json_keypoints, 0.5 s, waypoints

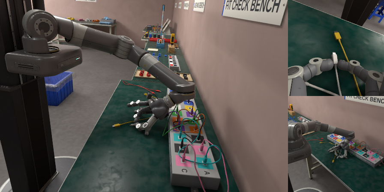R 472 51 761, -74 -25 -63, -43 89 15, 7, tips 0 -18 158, 30 116 164, 0 13 160, -30 118 163. Base. Camera 688 -799 1280, -20 90 -39, 97 24 6
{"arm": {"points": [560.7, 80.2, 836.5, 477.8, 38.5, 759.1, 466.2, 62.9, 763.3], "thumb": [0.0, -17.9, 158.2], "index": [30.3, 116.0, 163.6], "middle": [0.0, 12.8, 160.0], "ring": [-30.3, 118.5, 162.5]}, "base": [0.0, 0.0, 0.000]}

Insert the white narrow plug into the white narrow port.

{"arm": {"points": [561.7, 81.2, 863.3, 477.7, 43.2, 785.9, 469.3, 61.1, 788.8], "thumb": [0.0, -0.9, 148.3], "index": [30.3, 101.6, 172.5], "middle": [0.0, -11.4, 143.7], "ring": [-30.3, 109.8, 168.7]}, "base": [0.0, 0.0, 0.001]}
